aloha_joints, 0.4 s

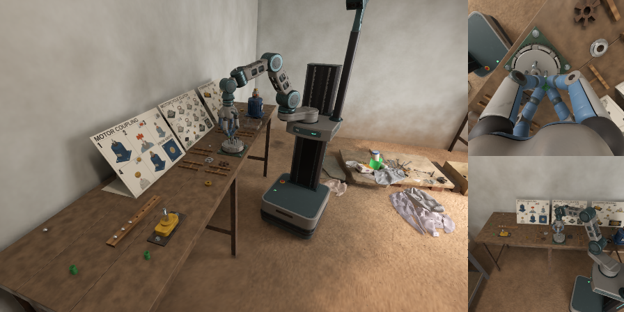R joints 36 -11 27 89 0 64 50, 581 -276 119, 0 0 -100, 27 -96 0, 10, tips 0 -15 157, 14 0 157, 0 14 157, -15 0 157. Torso joints 566. Base. Camera 1525 419 617, -72 -50 -49, -57 82 -1
[0.622, -0.188, 0.478, 1.549, 0.003, 1.116, 0.864, 0.06, 0.000, -0.015, 0.157, 0.014, 0.000, 0.157, 0.000, 0.014, 0.157, -0.015, 0.000, 0.157, 0.566, 0.000, 0.000, 0.000]

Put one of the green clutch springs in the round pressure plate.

[0.623, -0.188, 0.480, 1.561, 0.001, 1.100, 0.865, 0.00, 0.000, -0.009, 0.154, 0.004, 0.000, 0.152, 0.000, 0.003, 0.151, -0.004, 0.000, 0.152, 0.566, 0.000, 0.000, 0.000]
